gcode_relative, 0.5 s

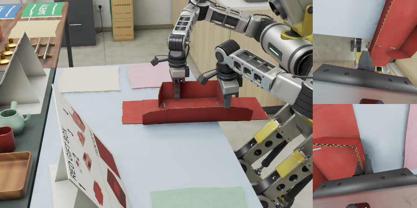R 451 -73 19, 0 6 -100, -9 -99 -6, 2. L 336 171 100, -14 -23 -96, -6 -97 24, 0. Base. Camera 753 1302 739, -14 -87 -48, -99 16 -1

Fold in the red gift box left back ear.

T1 G91 G1 X0.0 Y0.0 Z0.0 A0.0 B0.0 C0.0 S0.2
T2 G91 G1 X-44.9 Y13.0 Z-50.0 A0.2 B4.8 C0.0 S0.1
